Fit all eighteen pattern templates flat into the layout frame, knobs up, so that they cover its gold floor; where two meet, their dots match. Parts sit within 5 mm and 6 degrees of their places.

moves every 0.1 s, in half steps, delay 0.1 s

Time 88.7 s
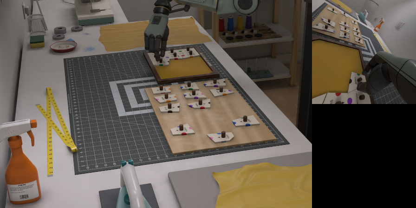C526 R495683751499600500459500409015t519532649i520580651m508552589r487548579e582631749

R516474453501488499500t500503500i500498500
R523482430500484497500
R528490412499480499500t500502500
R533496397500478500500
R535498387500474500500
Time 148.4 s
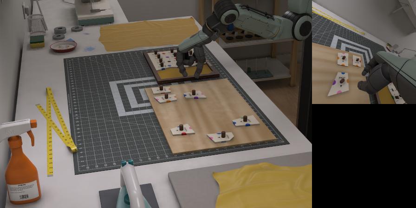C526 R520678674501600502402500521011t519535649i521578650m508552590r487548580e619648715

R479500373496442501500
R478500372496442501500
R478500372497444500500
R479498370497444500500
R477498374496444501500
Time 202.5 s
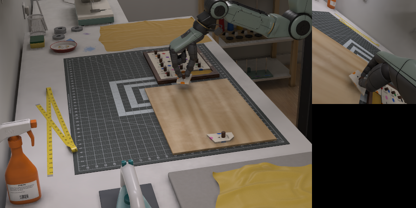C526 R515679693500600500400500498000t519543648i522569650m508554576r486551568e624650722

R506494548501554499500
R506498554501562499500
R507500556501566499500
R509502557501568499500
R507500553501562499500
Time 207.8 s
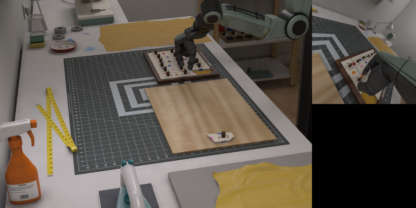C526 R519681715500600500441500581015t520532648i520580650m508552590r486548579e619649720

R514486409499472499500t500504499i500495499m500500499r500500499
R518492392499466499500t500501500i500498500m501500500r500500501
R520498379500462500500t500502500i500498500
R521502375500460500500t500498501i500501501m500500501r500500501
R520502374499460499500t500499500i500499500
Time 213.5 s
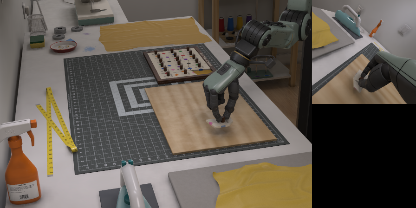C526 R539679607500600500407500462000t519542649i522568650m508554575r486552567e614642693

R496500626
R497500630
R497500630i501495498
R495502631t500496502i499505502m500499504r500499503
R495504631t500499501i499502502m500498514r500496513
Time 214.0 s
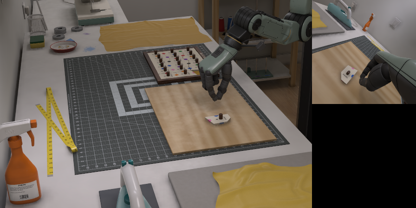C526 R538678641500600499407500462000t520547647i523562648m508554575r486552567e625649715

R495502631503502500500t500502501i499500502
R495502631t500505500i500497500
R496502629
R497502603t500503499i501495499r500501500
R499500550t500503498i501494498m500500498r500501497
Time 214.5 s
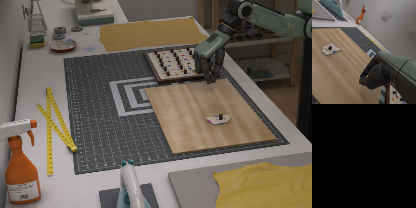C526 R538678678500600499407500463000t519548649i522564651m508552589r486548580e638651727

Rm500500496r501500496
Rr500500496
R500500497500500500500t500504499r500500498
R502500493t500499500i499502500m500500501r500501500
R502502482t500492501i498511501m500500503r500500503
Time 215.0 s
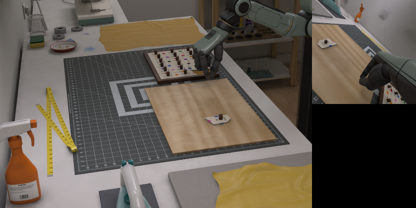C526 R538678679500600499407500463000t519547648i522563650m508552585r486549576e638651727

R500502462501498499500t500488500i499511499m500500504r500500504
R501502439501496499500i498513500
R504500415500496500500i499508500
R506500397500496500500
R507498383500494500500
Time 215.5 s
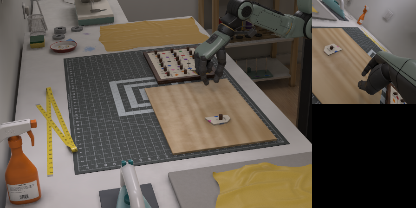C526 R538679663500600500408500461010t519535648i521577650m508552589r486549579e631650722

R509500376499494501500
R508500381499494501500
R506500397
R504502415497496500500
R504506434497496500500
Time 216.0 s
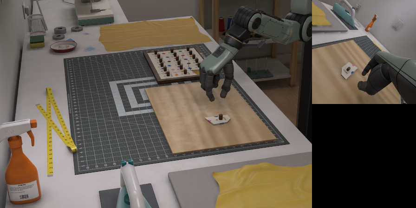C526 R540679630500600501410500456011t519535648i521577650m508552589r486549580e621647708

R502512455
R501514469499498501500
R502512482
R500508492
R500504497
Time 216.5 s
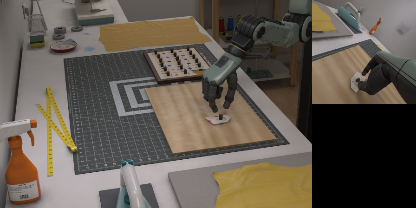C526 R541682622500600501411500455011t519535648i521577650m508552589r486549580e619646704

hold
hold
R499510501
R499520501t500501501i500498500
R501524501t500502500i500497499
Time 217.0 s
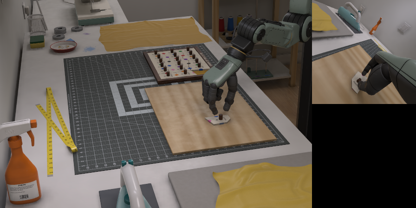C526 R541685622500600500411500455010t519535648i521577650m508552589r486549580e619646704

R501520501t501506499i501493498m500500498r500500498
R500514500t500502500i500497500m499500500r500499500
R500508500t500501500i500501500
R500504500t500503500i500498500m500500499r500500499
Rt500501500i500500501m500500501r500500501
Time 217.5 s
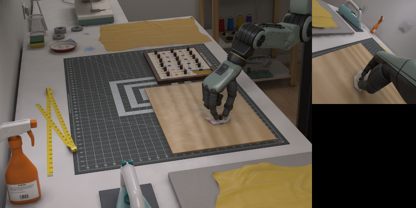C526 R541688622500600500411500455005t520539648i521573649m507552589r486548579e620646705

Rt500502500i500498500m501500500r500501500
Ri500501500m500500501r500500501
Rt499503500i500497500
Rt499504500i500497500
hold
Rt500501500i500499500
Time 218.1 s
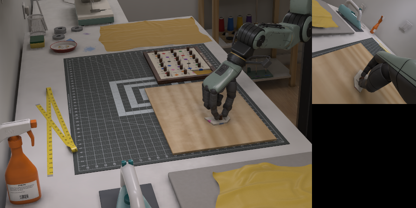C526 R541688622499600500411500455000t519542649i521571650m508552589r486548579e620646705

Rt501504498i501495498m500500499r500500499
Rt501508497i501491497m500500496r500500496
Rt501509497i502490497
Rm500500496r500500496
Rm500500496r500500497
Rm500500496r500500497
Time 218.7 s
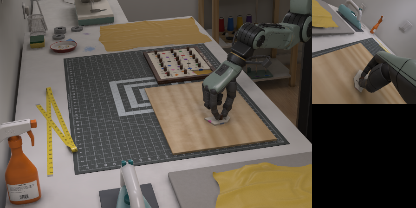C526 R541688622499600500411500455000t519542648i522569650m508553584r486548574e620646705

Ri501492497m500500496r500501497
Rm500500496r500501497
hold
R500494500m500500497r500501497
R500486503t502509498m500501497r500501497
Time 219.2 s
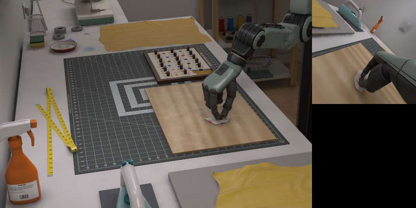C526 R541688622500600500411500455000t519542648i522569650m508553579r486549571e620646705

R500474508
R499468517m500501498r500501498
R498470534
R498474554501502499500
R496482579501504499500
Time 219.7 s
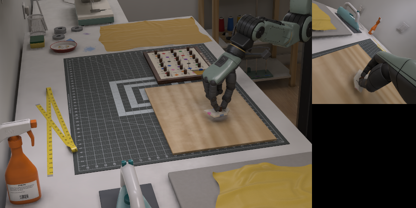C526 R541681627499600500411500455000t519543648i522569650m508554576r486551567e621647708

R495488599500506500500
R495496616500506500500
R494500624500506500500
R494500630501506499500
R494500630501506499500
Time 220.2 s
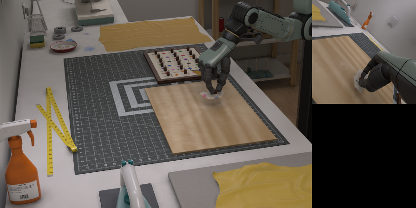C526 R539679657500600499409499460000t519543648i522569650m508554576r486551567e632650723

R494502627501506499500
R494502624503506500500
R493500620503506500500
R495500616503506500500
R495502613503506500500
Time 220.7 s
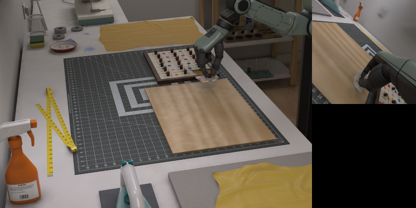C526 R538678692500600499407500464000t519543648i522569650m508554576r486551567e643651728

R495502607503506500500
R494504595
R495510578501504499500
R496518558t503509497i501493498r500501500
R497526541503504500500
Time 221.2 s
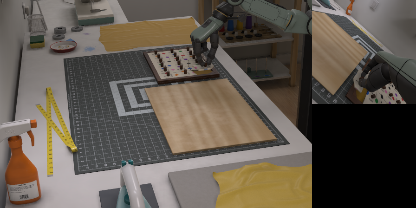C526 R537680717500600499405500468000t519543648i522569650m508554576r486551567e645650727

R499526525
R501522516
R500512508
R500506503
hold
